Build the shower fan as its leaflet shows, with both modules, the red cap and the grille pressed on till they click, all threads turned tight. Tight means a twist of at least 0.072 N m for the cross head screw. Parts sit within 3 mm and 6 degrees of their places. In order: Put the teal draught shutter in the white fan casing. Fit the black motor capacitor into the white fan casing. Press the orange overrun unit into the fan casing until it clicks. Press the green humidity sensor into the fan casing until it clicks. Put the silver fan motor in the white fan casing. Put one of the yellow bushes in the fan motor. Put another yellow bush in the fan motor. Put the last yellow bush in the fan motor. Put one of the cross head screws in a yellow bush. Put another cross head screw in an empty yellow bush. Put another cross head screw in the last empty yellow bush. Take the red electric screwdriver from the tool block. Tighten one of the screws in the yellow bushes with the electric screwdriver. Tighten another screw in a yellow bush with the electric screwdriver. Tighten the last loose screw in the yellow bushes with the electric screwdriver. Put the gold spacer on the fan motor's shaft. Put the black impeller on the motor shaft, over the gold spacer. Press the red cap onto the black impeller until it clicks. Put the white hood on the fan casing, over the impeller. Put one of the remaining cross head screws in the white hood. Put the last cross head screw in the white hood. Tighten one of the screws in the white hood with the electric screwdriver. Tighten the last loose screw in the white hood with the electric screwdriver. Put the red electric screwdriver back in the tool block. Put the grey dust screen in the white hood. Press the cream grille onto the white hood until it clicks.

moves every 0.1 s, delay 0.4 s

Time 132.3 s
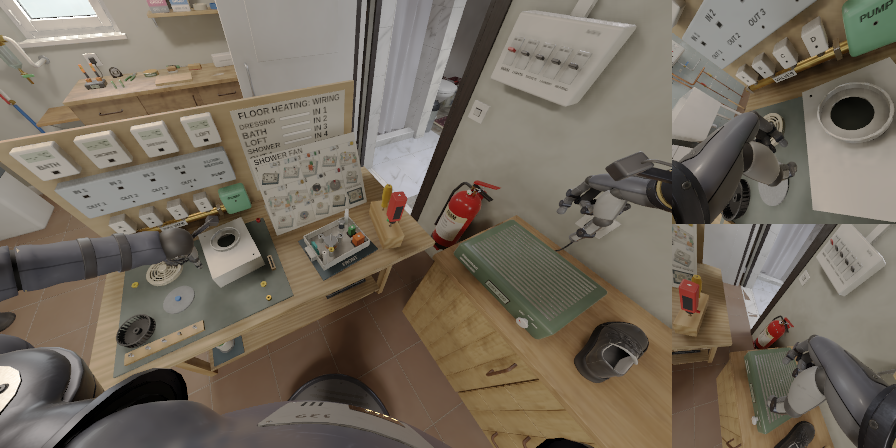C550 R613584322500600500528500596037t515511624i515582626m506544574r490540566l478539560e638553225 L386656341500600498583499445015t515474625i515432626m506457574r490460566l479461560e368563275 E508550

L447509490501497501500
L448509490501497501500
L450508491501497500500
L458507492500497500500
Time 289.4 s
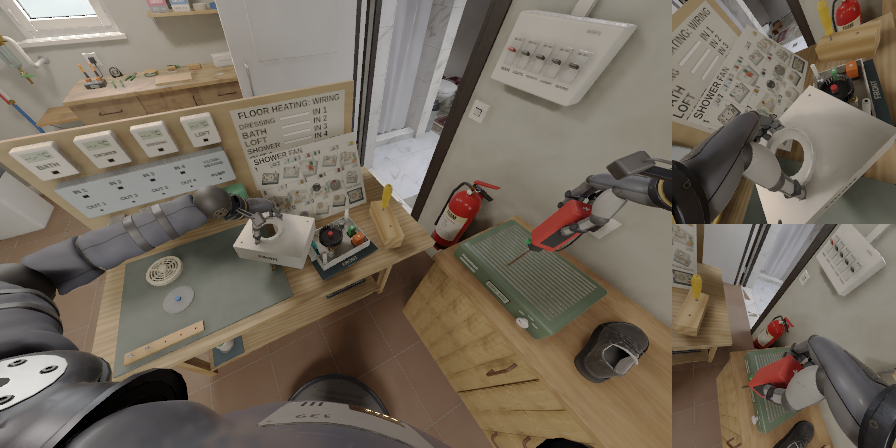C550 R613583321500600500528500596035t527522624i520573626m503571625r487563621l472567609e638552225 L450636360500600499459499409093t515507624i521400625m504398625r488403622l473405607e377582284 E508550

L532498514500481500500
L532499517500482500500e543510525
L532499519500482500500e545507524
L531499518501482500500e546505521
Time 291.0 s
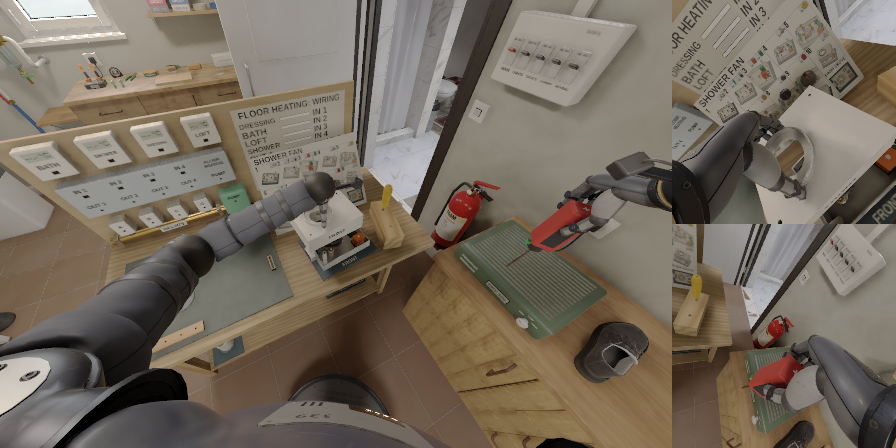C550 R613584321500600500528500596035t527522624i520573626m503571625r487563621l472567609e638552225 L486637377500600500530500404093t515507624i521401625m504398625r488403622l473404607e425599311 E508550

L503494498
L508490495501500499500
L516493491
L520501488501500500500
L520504489501500500500
L514503492
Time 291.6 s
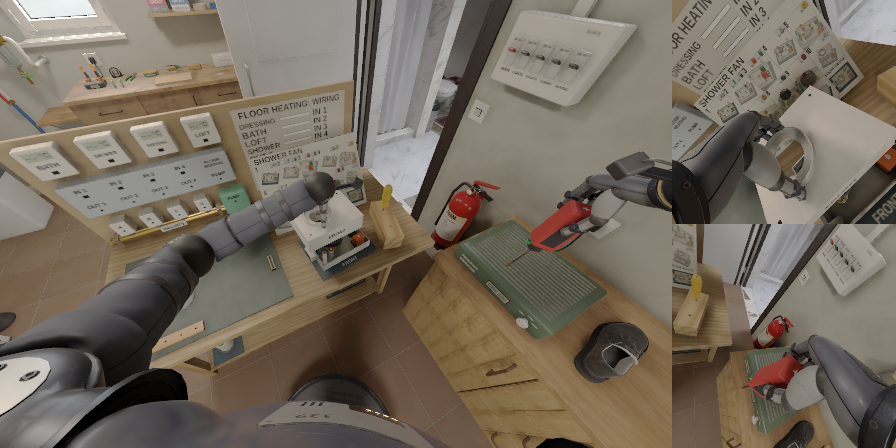C550 R613584321500600500528500596035t527522624i520573626m503571625r487563621l472567609e638552225 L487636377500600500529500404093t514508624i521401625m504398625r488404622l473404607e425599311 E508550

L507501496
L501501499
L500508499
L500518499
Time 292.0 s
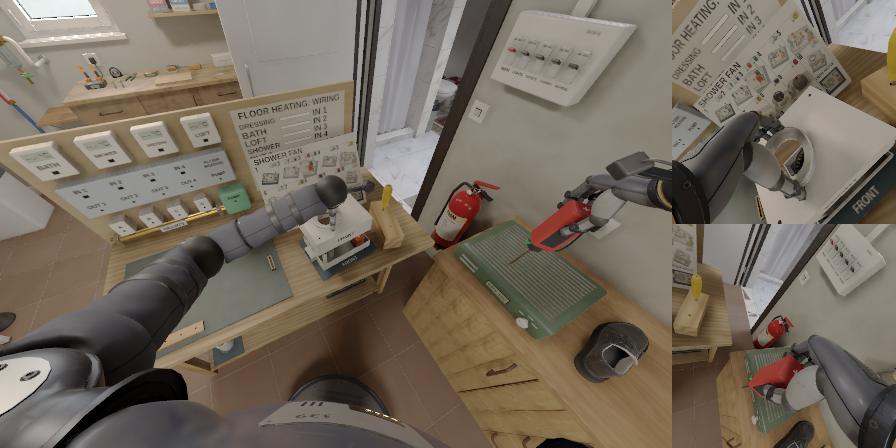C550 R613584321500600500528500596035t527522624i520573626m503571625r487563621l472567609e638552225 L494636373500600501529501404093t514508624i521401625m504399625r488404622l473404607e430600311 E508550

L500525499e499507495
L500526499e499507495
L499519500e500506496
L499512499t501463502i498529501m500504501r502506501e500504497
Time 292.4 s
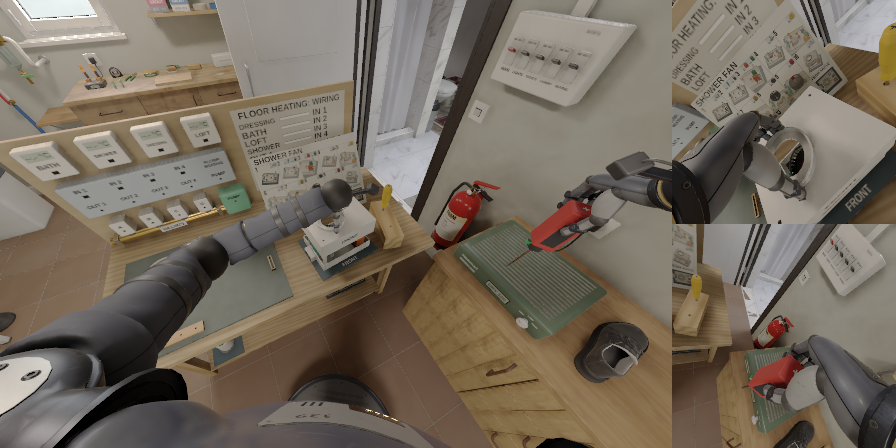C550 R613584321500600500528500596035t527522624i520573626m503571625r487563621l472567609e638552225 L496638372500600501530501404093t514508624i521401625m504399625r488404622l473404607e432601311 E508550

L499508499e500502498
L500507499
L500505500501500499500
L500505500
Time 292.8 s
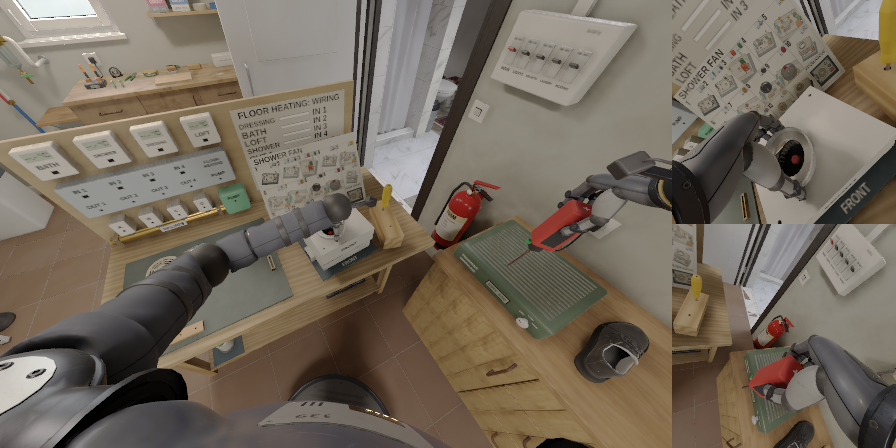C550 R613583321500600500528500596035t527522624i520573626m503571625r487563621l472567609e638552225 L496648372500600501529501404093t514508624i521401625m504399625r488404622l473404607e432604308 E508550

hold
L500501499500500500500
hold
hold
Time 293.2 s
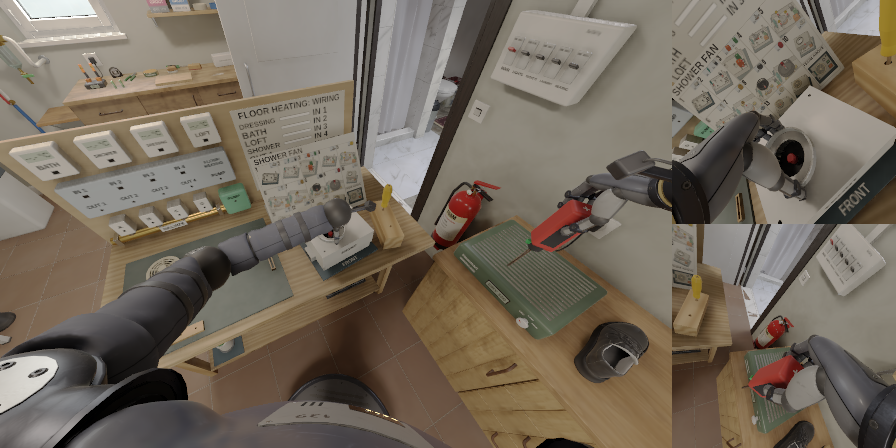C550 R613583321500600500528500596035t527522624i520573626m503571625r487563621l472567609e638552225 L496652372501600502530501404093t515508624i520401625m504399625r488404622l473404607e432605308 E508550

Lt501482503i499515502m500502501r501502500l500499500
Lt501500500i500500501m500501500r500501500l500499500
Lt500501500i500499500m500498500r500499500
Lt500502499i500498500m500497500r500497500l500498499
Lt500502499i500497500m500496500r500497500l500496498
Lt500505498i500492498m500493499r500491499l500492496
Lt502506497i500494498m500493498r500491499l499491495
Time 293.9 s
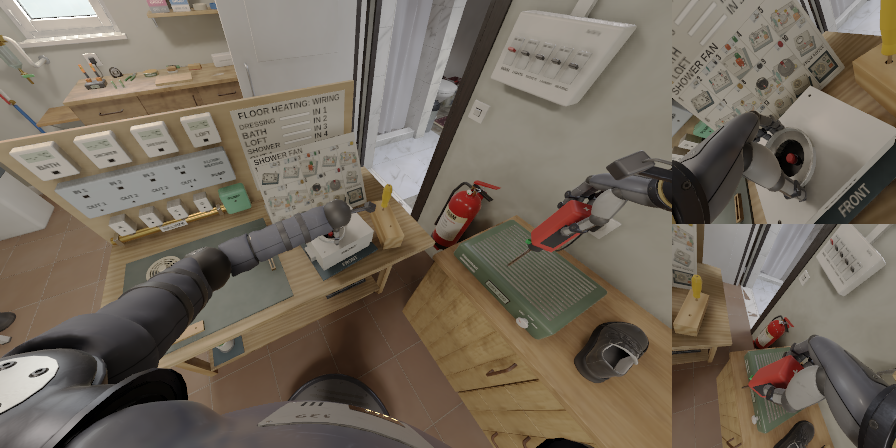C550 R613584321500600500528500596035t527522624i520573626m503571625r487563621l472567609e638552225 L496652372501600502530502405096t515509624i521399625m504398625r488403622l473403606e432606308 E508550

L499501500t501505498i500497499m501494498
L499497500t500501500m501497499
L499490500t499499501i500501500m500501501r500499499
L500485500m500503501
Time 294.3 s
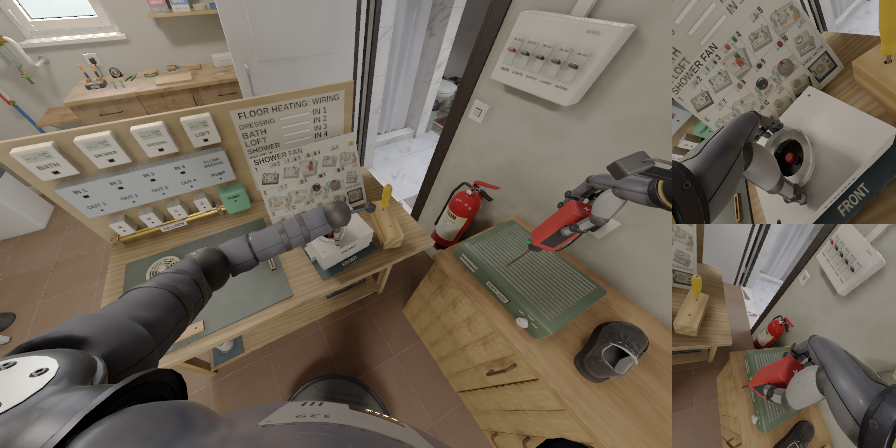C550 R613584321500600500528500596035t527522624i520573626m503571625r487563621l472567609e638552225 L496653372501600502530502405096t515513622i521393624m503392624r488396622l473399604e432606308 E508550

L500485500
L500489500t500499500
L499495500
hold
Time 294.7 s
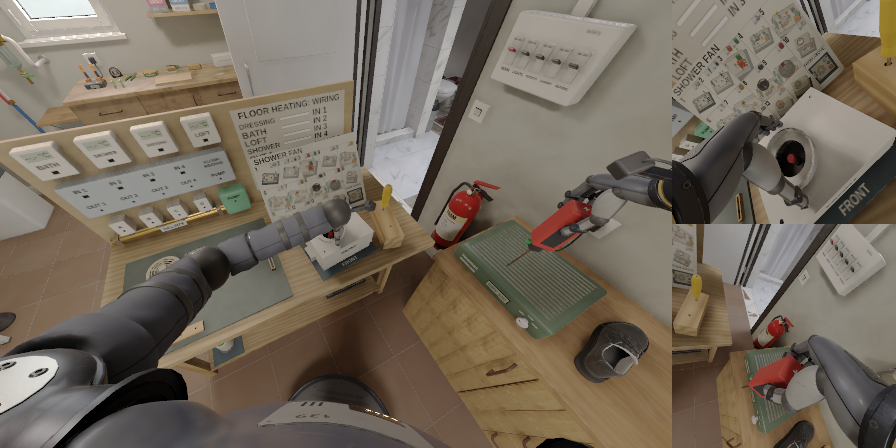C550 R613583321500600500528500596035t527522624i520573626m503571625r487563621l472567609e638552225 L496650372501600502530501405096t515516622i521392623m504389624r488392621l472396602e432605308 E508550

hold
Ll499497498
Lm500507501r500502501
Lt500499501i497501501m500533496r500522502l500506503
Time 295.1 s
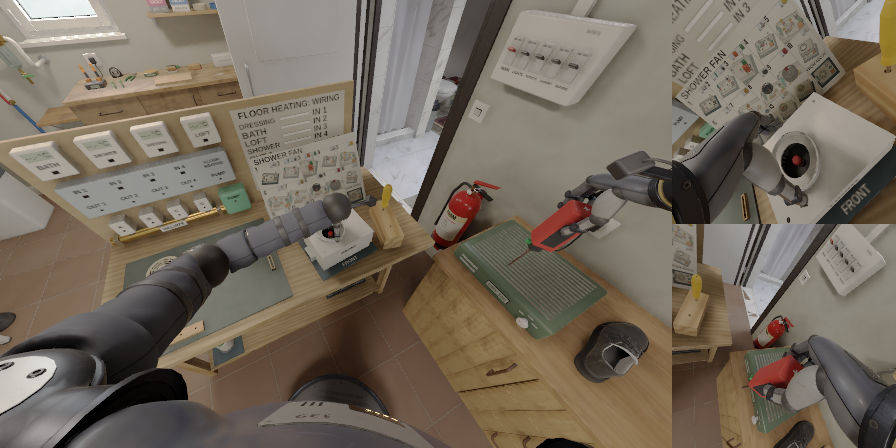C550 R613583321500600500528500596035t527522624i520573626m503571625r487563621l472567609e638552225 L496647372501600502530501405096t515514622i521392623m504391624r488391620l472396602e432604309 E508550

Li495502501m501555476r501554487l503537505
Lt500498501m502552460r502561461l507561484
Lm501529458r502541448l506553458
Lr502514461l504525456
Li499500500r501502483l501503475
Lm500500496l500500494
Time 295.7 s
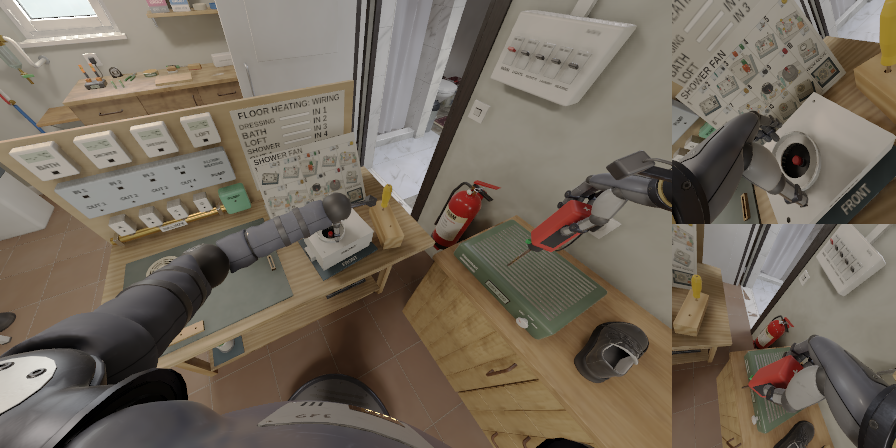C550 R613584321500600500528500596035t527522624i520573626m503571625r487563621l472567609e638552225 L496647372501600502530501405089t515514622i518392623m505427618r488420621l473409608e432604309 E508550

L499498499t500496501i499504501r500500498l500499496
L494494495t500488501i500512501
L486491491500499501500t500488501i500512501
L474496483t500487500i500512500
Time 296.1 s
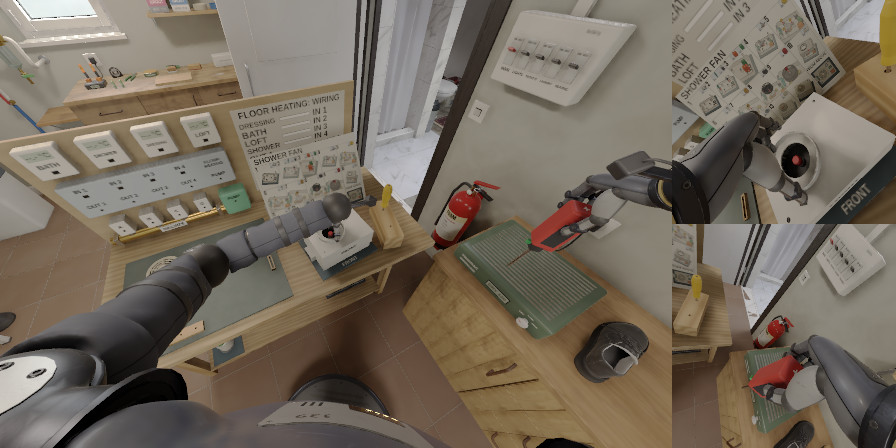C550 R613584321500600500528500596035t527522624i520573626m503571625r487563621l472567609e638552225 L496647372501600502530501405072t515512623i516395624m506456576r490460568l479462563e432604309 E508550

L465502476499498501500t500488500i500512500e464502487
L458505472499497501500t500487500i500513500
L457505471499497502500t500487500i500512500
L457507470499497502500t500489500i500512500
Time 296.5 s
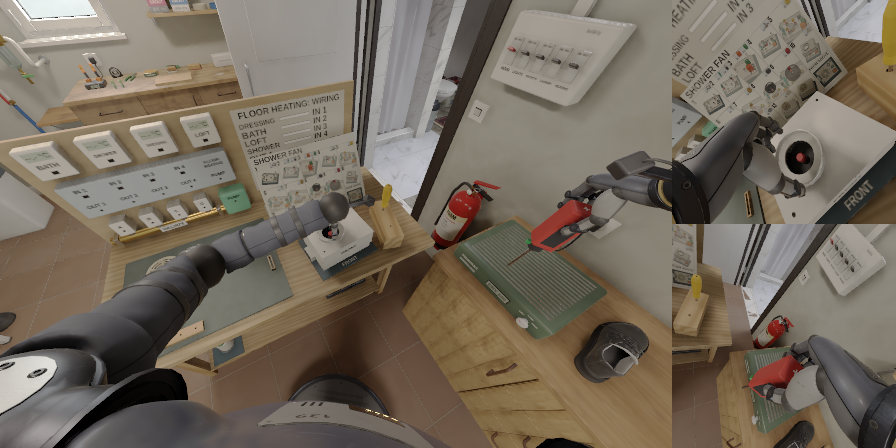C550 R613584321500600500528500596035t527522624i520573626m503571625r487563621l472567609e638552225 L493645370500600502530502405056t515502624i515406625m506456574r490460566l478461560e429604308 E508550

L458507470499497502500t500491500i500512500
L457507470498497502500t500491500i500512500
L457506470498498502500t500491500i500505500e461488475
L457506470499498502500t500494500i500503500e461484474
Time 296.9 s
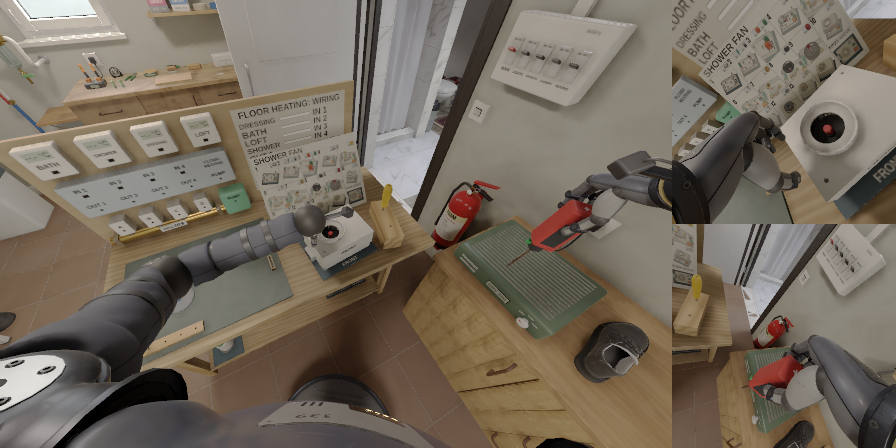C550 R613583321500600500528500596035t527522624i520573626m503571625r487563621l472567609e638552225 L477646359498600501534502406033t515487624i515421625m506456574r490460566l478461560e413605301 E508550

L457507471499497501500t501494499i501509498e463482472
L457507471499497501500t500498500i500503500e465479471
L457506470499497502500t500494498i500506498e466474472
L457506470498498502500t501484495i502514495m500500497r500500498l501500498
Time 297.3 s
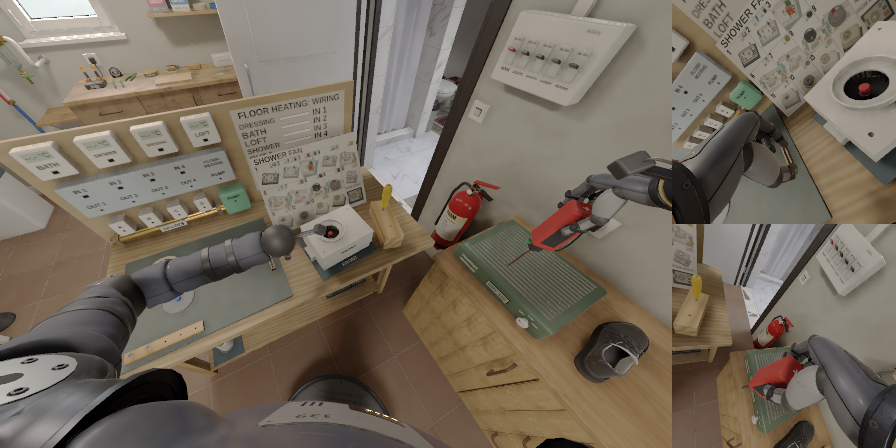C550 R613583321500600500528500596035t527522624i520573626m503571625r487563621l472567609e638552225 L458649346496600499537501407015t515475624i515434626m506456574r490460566l478461560e395603289 E508550

L457507470498498502500t500498500i500502500m501500500r500499500l501500500
L457507471499497502500t501494498i501506498m500500499r500499499l500500499
L457506471499497501500t499508503i498490503m500500502r500500501l500500501
L457506470499497501500
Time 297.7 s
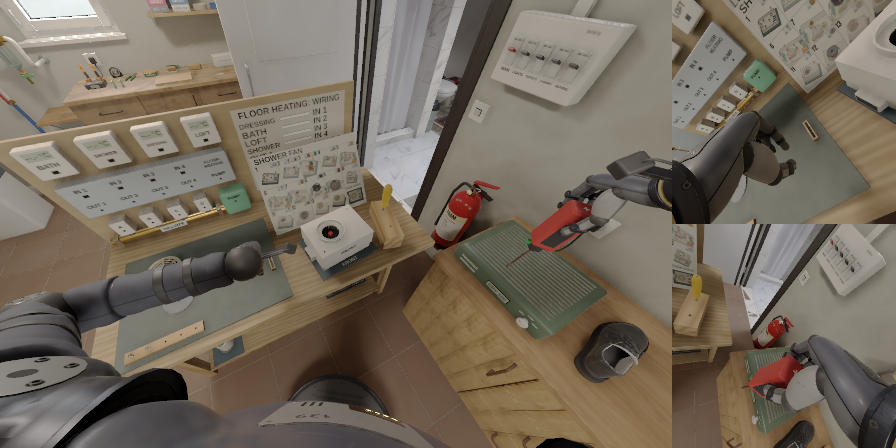C550 R613584321500600500528500596035t527522624i520573626m503571625r487563621l472567609e638552225 L440652333493600498541501409007t515470624i516440625m506456574r490460566l478461560e380593277 E508550

L457506470499497502500
L458506470499498502500
L457507470499498501500
L457507471499497501500i500499500
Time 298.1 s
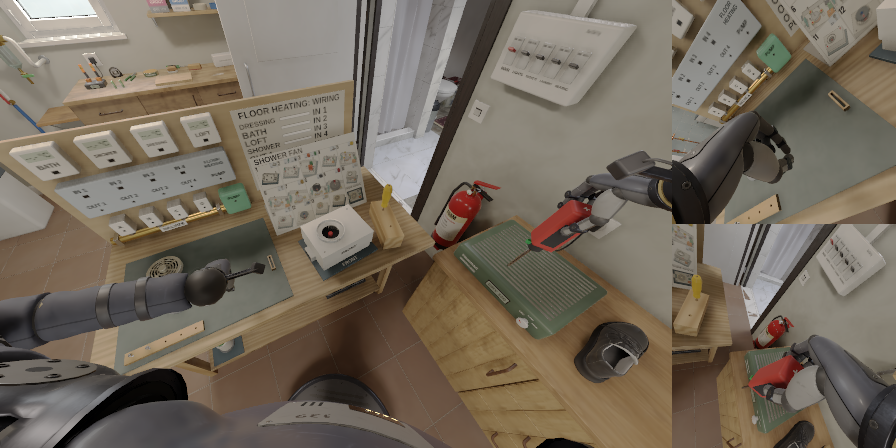C550 R613583321500600500528500596035t527522624i520573626m503571625r487563621l472567609e638552225 L421655320491600496544500410000t516463622i517446623m506456573r490460565l479461559e368578266 E508550

L457506471499497502500
L457506470498497502500
L457506470499497502500
L460506473499498501500
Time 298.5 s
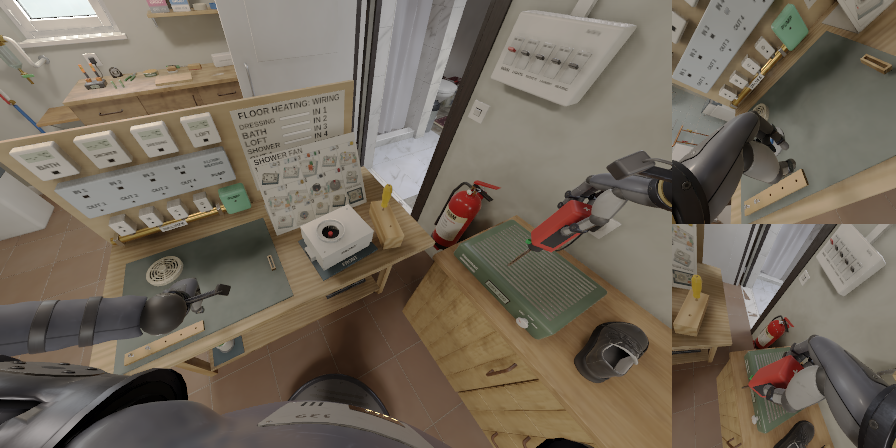C550 R613583321500600500528500596035t527522624i520573626m503571625r487563621l472567609e638552225 L402658307489599495547500412007t515469625i515438625m506456574r490460566l479461559e363559259 E508550

L464506475499498501500
L471504480499498501500
L480503486
L489501493
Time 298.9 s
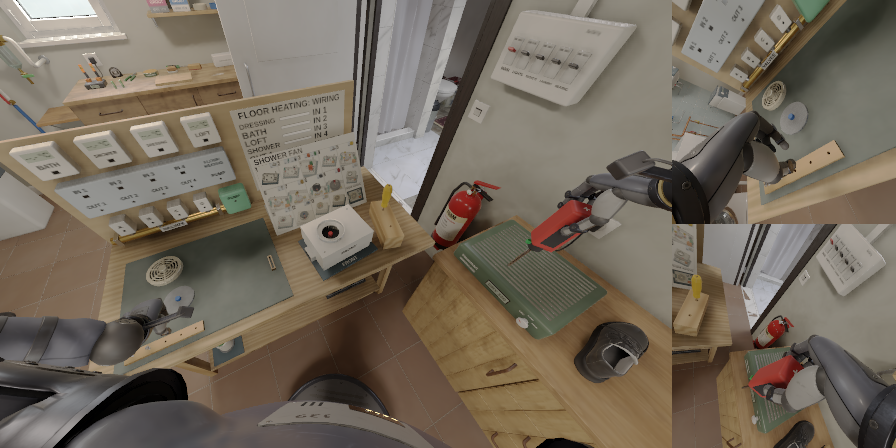C550 R613583321500600500528500596035t527522624i520573626m503571625r487563621l472567609e638552225 L384660295487599493551500414008t515469625i515438625m506456574r490460566l479461559e363545258 E508550

L496500497500500501500
hold
hold
hold
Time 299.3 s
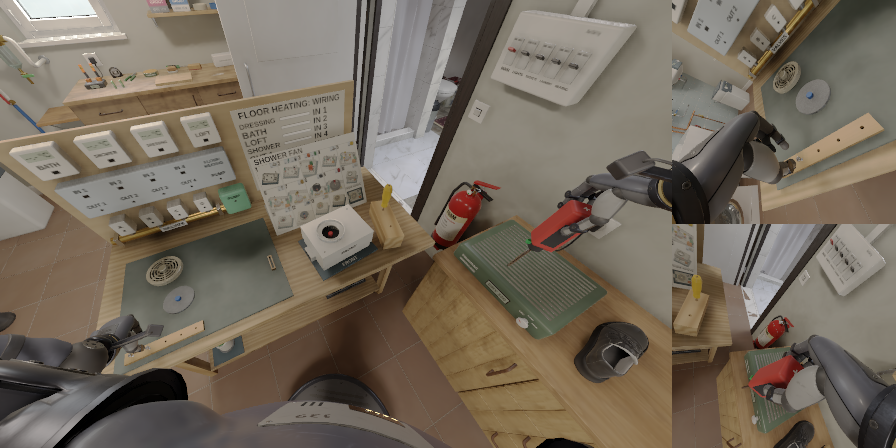C550 R613583321500600500528500596035t527522624i520573626m503571625r487563621l472567609e638552225 L371662286486599491553500415008t515469625i515438625m506456574r490460566l479461559e364541258 E508550

hold
hold
hold
hold
L500508500
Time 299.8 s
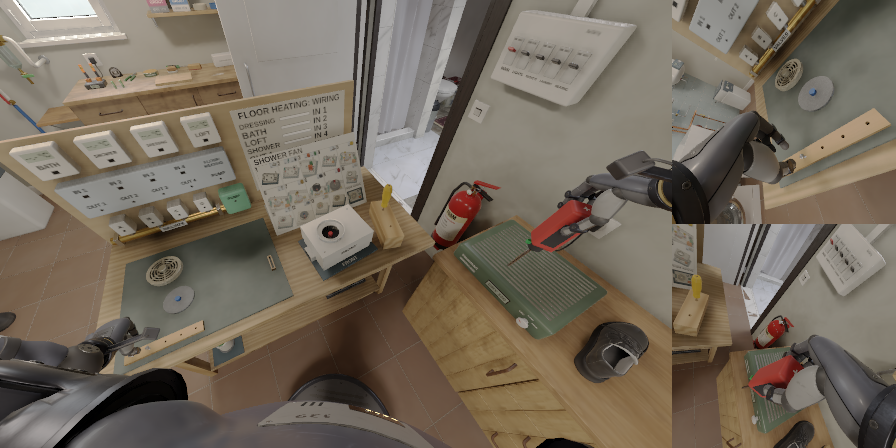C550 R613583321500600500528500596035t527522624i520573626m503571625r487563621l472567609e638552225 L370662285486599491553500415008t515469625i515438625m506456574r490460566l479461559e364540258 E508550

L500516500499499500500
L500518500
L500516500
L500513500
L500510500
hold
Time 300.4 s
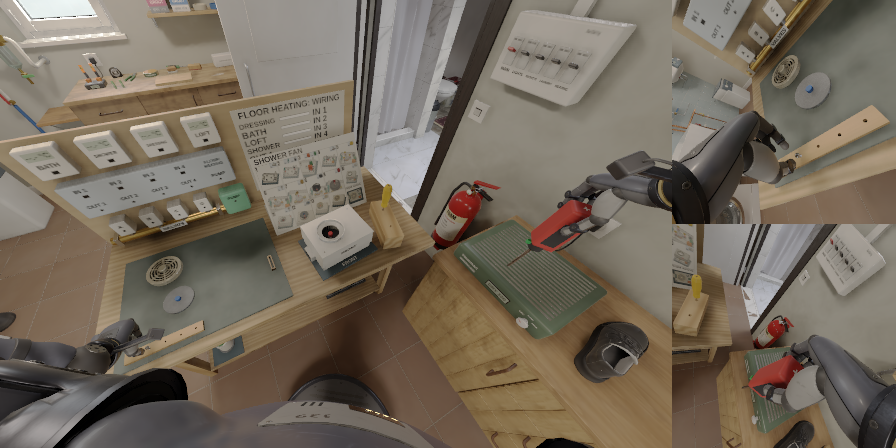C550 R613583321500600500528500596035t527522624i520573626m503571625r487563621l472567609e638552225 L370667285486598490554499416008t515469625i515438625m506456574r490460566l479461559e363544258 E508550

hold
hold
hold
hold
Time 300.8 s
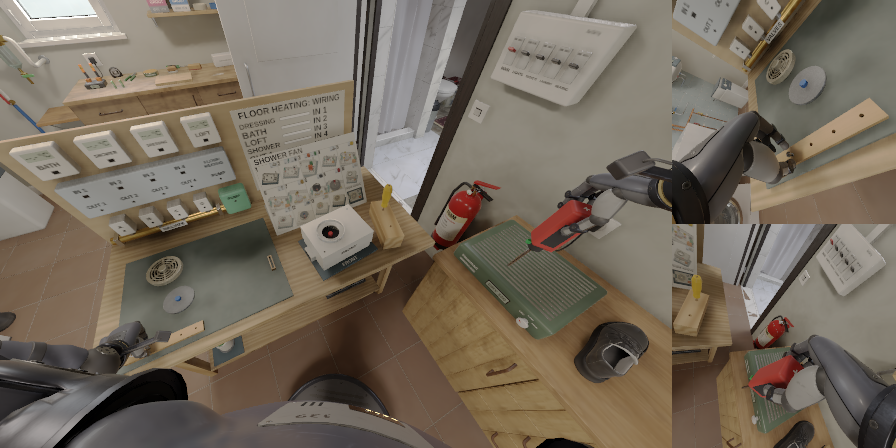C550 R613583321500600500528500596035t527522624i520573626m503571625r487563621l472567609e638552225 L370672286486598490554499416008t515469625i515438625m506456574r490460566l479461559e363550258 E508550

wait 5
Lt500495500i500503500
Lt500494500i500504500
Lt500494500i500504500
Lt500495500i500505500
Lt500495500
Lt500497499i500502499
Lm500500498r500500499l500500499
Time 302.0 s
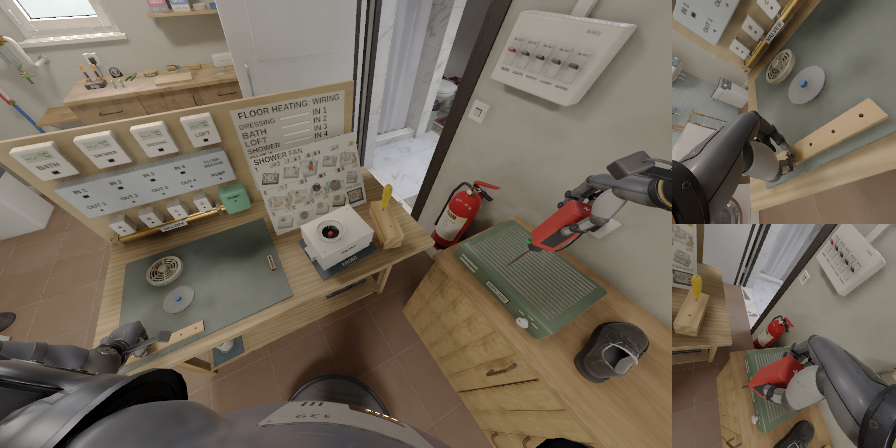C550 R613583321500600500528500596035t527522624i520573626m503571625r487563621l472567609e638552225 L370672286486598490554499416003t515466625i516440625m506456574r490460566l479461559e363550258 E508550

Li501503499m500500497r500499498l500500498
hold
Lr500500498l500500498
hold
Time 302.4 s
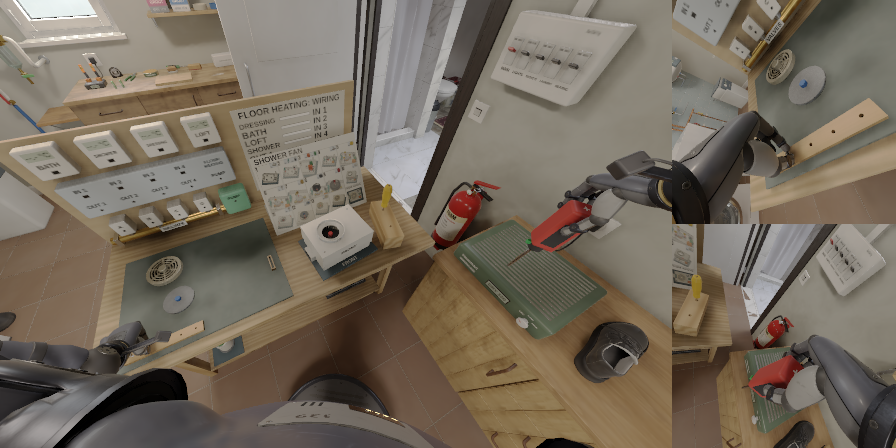C550 R613583321500600500528500596035t527522624i520573626m503571625r487563621l472567609e638552225 L370672286486598490554500416000t515463625i516442626m506456574r490460566l479461559e363550258 E508550

hold
L499499499
L499496499
L500492500
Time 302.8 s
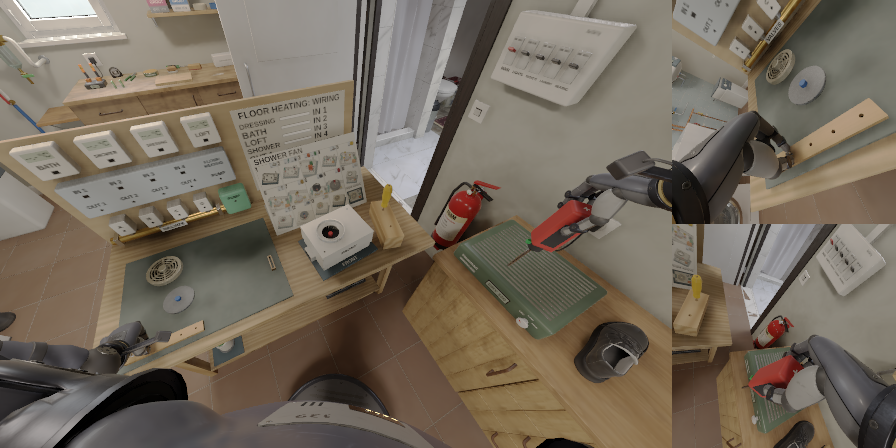C550 R613583321500600500528500596035t527522624i520573626m503571625r487563621l472567609e638552225 L370672286486598490554499416000t515463625i516442626m506456571r490459564l479461557e363550257 E508550

L501489501
L504487503
L510486505500501500500t502497499i500502499m500500499
L522488512500504500500
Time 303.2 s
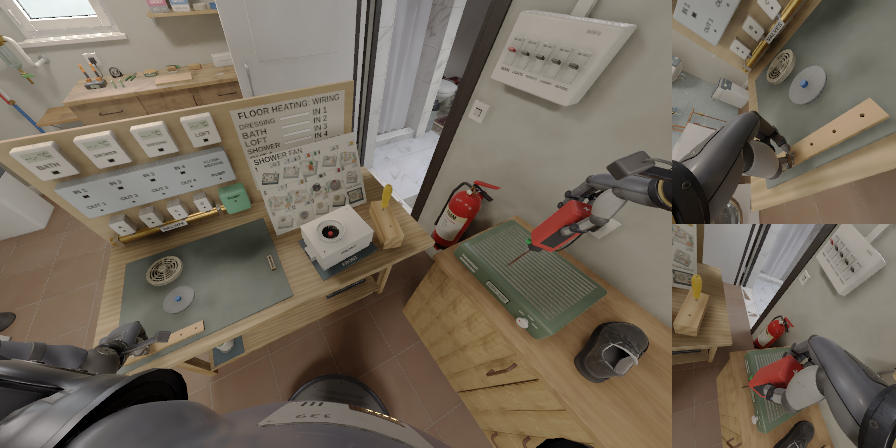C550 R613583321500600500528500596035t527522624i520573626m503571625r487563621l472567609e638552225 L370671285486598490554499416000t515463625i516442626m506456571r491460563l479461557e363549258 E508550

L535491519500507500500
L542493523500508500500
L544493524500508500500
L544493524500507500500
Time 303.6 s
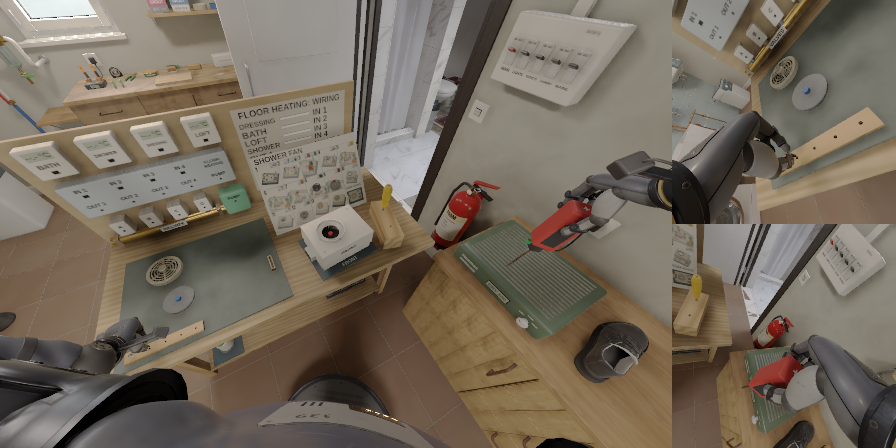C550 R613583321500600500528500596035t527522624i520573626m503571625r487563621l472567609e638552225 L372666287485598490553500416000t515463625i516442626m506456571r491460563l479461557e363545258 E508550

L545493524501507500500
L545493524501508500500
L545492524500508500500t499498499
L544492524500507499500
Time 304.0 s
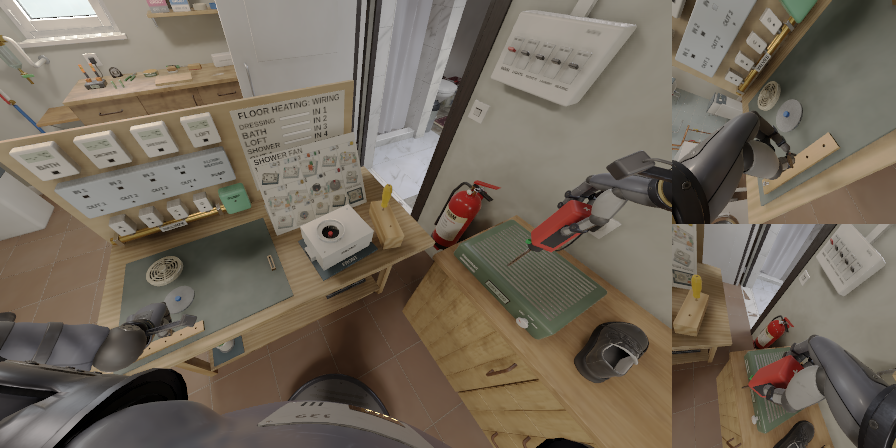C550 R613583321500600500528500596035t527522624i520573626m503571625r487563621l472567609e638552225 L389662296484598492544500410000t516463624i516442625m506456571r491460563l479461557e363550258 E508550

L544493524500507499500
L545493525500508500500e514540517
L545492525501508500500
L545492525501508500500
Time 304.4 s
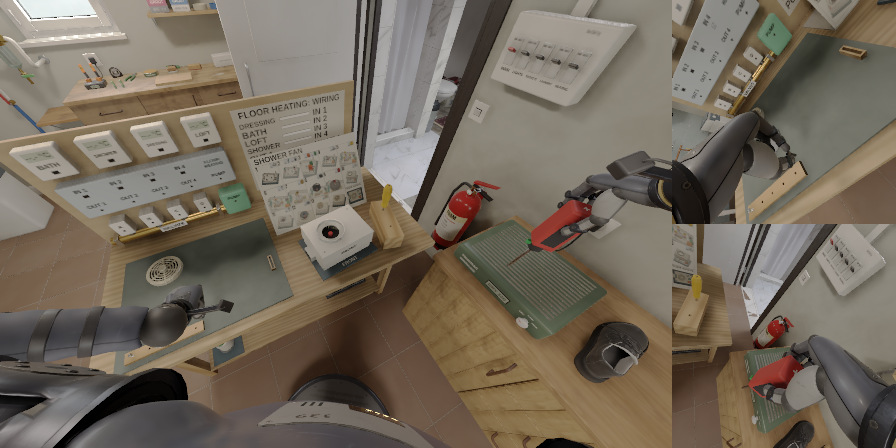C550 R613583321500600500528500596035t527522624i520573626m503571625r487563621l472567609e638552225 L409659307483598494533500406000t516463624i516442625m506456571r491460563l479461557e364565260 E508550

L544493524500507500500
L544492524500507500500
L545492524500508500500
L545492524501508500500e532524529
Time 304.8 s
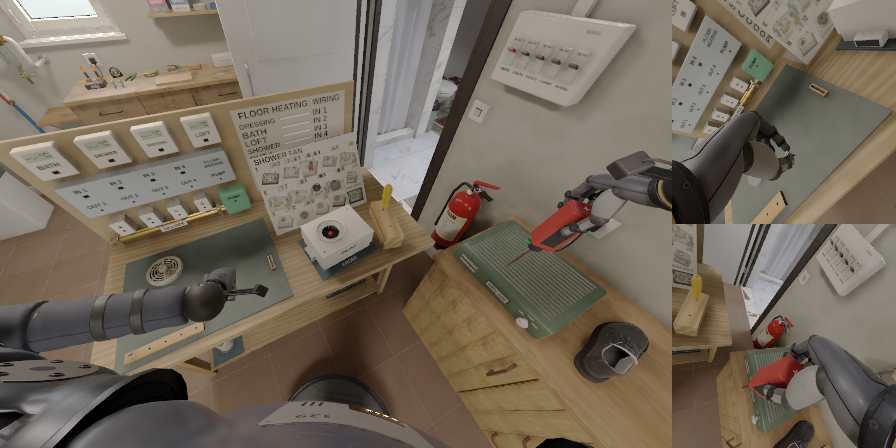C550 R613583321500600500528500596035t527522624i520573626m503571625r487563621l472567609e638552225 L428655317483598496523500403000t515463624i516442625m506456571r491460563l479461557e370582267 E508550

L545492524501508499500
L544492524500507499500
L544492524500507500500
L544492524501508500500
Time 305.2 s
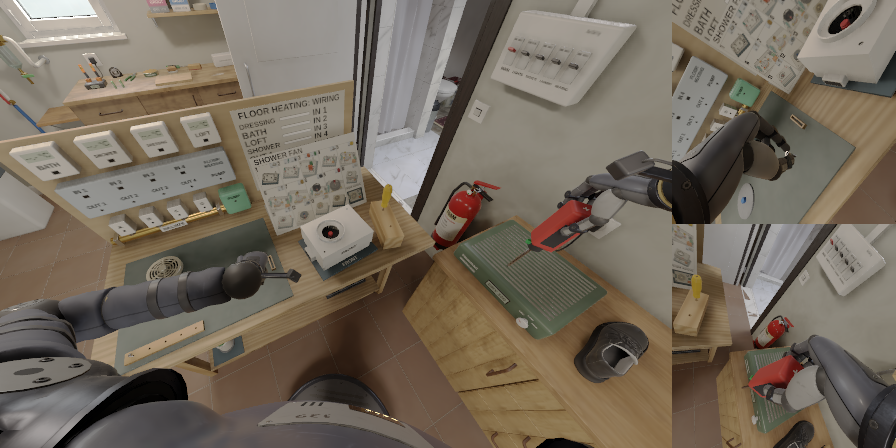C550 R613584321500600500528500596035t527522624i520573626m503571625r487563621l472567609e638552225 L448652328482598498511500401000t515463624i516442625m506456571r491460563l479461557e382597277 E508550

L544492524501508500500e537505527
L542493523500507499500e535501525
L538494520500506499500
L528496515501505499500
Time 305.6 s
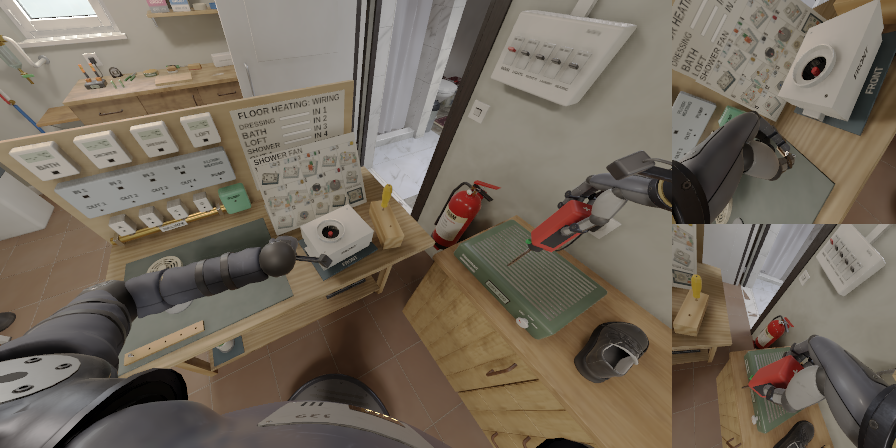C550 R613583321500600500528500596035t527522624i520573626m503571625r487563621l472567609e638552225 L467649339482598500500500400000t515463624i516442625m506456571r491460563l479461557e398605290 E508550

L518498510501503500500
L508499505500502500500
hold
hold
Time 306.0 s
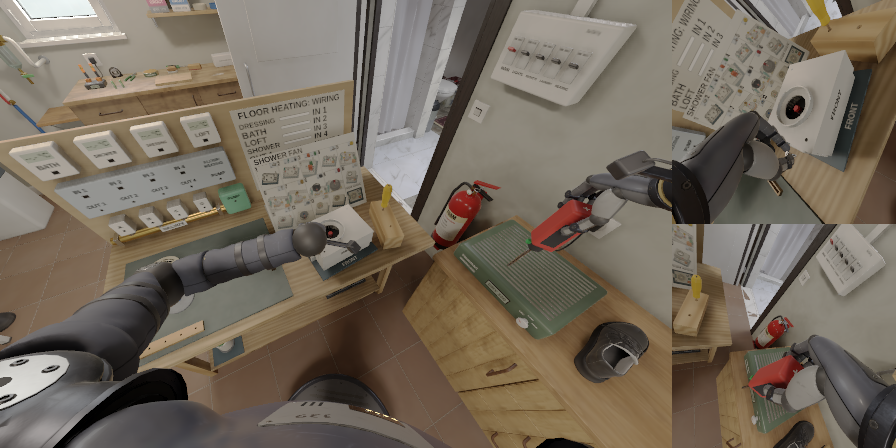C550 R613583321500600500528500596035t527522624i520573626m503571625r487563621l472567609e638552225 L485646348483598502490500401000t515463624i516442625m506456571r491460563l479461557e413606300 E508550

hold
hold
L500500499
hold
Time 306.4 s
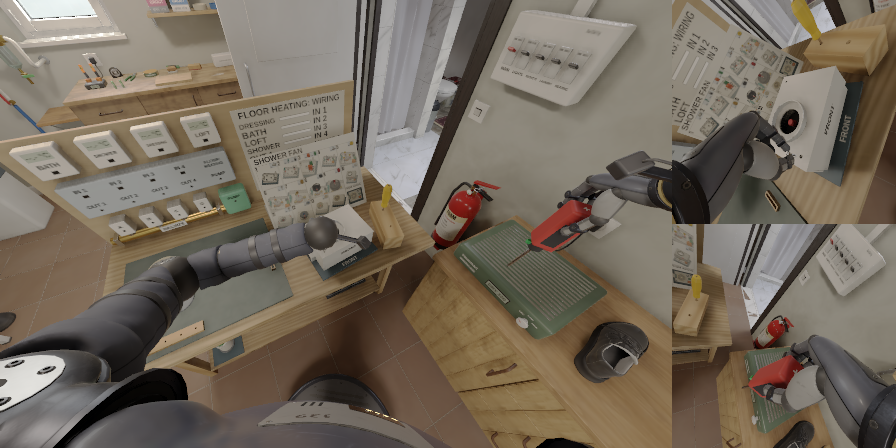C550 R613584321500600500528500596035t527522624i520573626m503571625r487563621l472567609e638552225 L490645351483598503486500401000t515463624i516442625m506456571r491460563l479461557e418606302 E508550

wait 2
L500500499503500500500
L501500498506500499500
L501500497507500499500
L501500497506500499500
